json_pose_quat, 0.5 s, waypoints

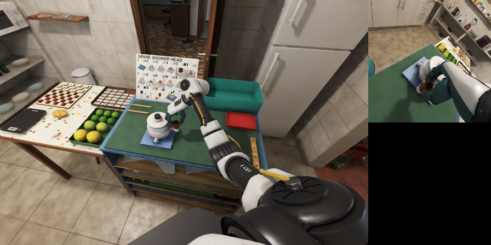R 543 -262 129, 0 1 -100, 41 91 1, 25, tips 17 25 124, 24 64 125, 6 65 125, -10 40 62, -21 40 56. Base. Camera 62 -43 701, 59 -33 -73, -48 -87 0
{"arm": {"position": [0.543, -0.262, 0.129], "rotation": [0.002, -0.210, -0.978, -0.005], "gripper": 0.025, "thumb": [0.017, 0.025, 0.124], "index": [0.024, 0.064, 0.125], "middle": [0.006, 0.065, 0.125], "ring": [-0.010, 0.040, 0.062], "little": [-0.021, 0.040, 0.056]}, "base": [0.000, 0.000, 0.000]}

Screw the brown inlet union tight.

{"arm": {"position": [0.542, -0.262, 0.128], "rotation": [0.004, -0.324, -0.946, -0.003], "gripper": 0.008, "thumb": [0.017, 0.055, 0.113], "index": [0.022, 0.049, 0.120], "middle": [0.006, 0.049, 0.118], "ring": [-0.010, 0.042, 0.057], "little": [-0.021, 0.041, 0.052]}}
